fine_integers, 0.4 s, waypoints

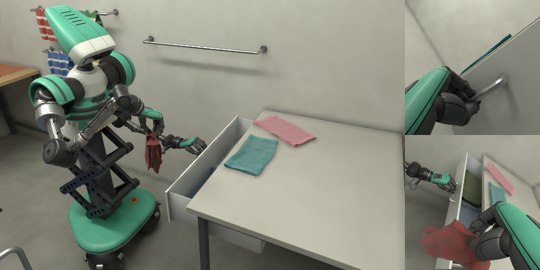R 529 -145 399, -1 0 -100, 30 95 0, 1, tips 17 43 123, 19 61 126, 5 57 125, -12 53 122, -27 54 109. L 564 194 104, 83 -1 -55, -55 1 -84, 0, tips 15 -44 122, 20 -52 125, 3 -47 122, -13 -50 122, -29 -59 110. Base. Camera 1197 -952 976, -42 76 -50, 89 46 -4
52866,-14515,39942,-4824,-30918,20,53,1664,4335,12252,1882,6066,12558,484,5710,12457,-1205,5323,12210,-2746,5430,10918,56385,19419,10369,-16158,16354,-8809,0,1450,-4402,12239,2041,-5165,12481,290,-4696,12234,-1295,-4992,12162,-2851,-5898,10987,0,0,0

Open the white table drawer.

52521,-14543,40149,-4834,-30956,18,0,2151,7961,9919,1946,3492,11415,492,4640,11922,-1201,5364,12202,-2744,5425,10919,51207,19427,10933,-16182,16186,-8905,0,2155,-8196,9835,1913,-2973,11334,504,-4150,11912,-1172,-4433,11886,-2746,-5509,10849,10,5,-1
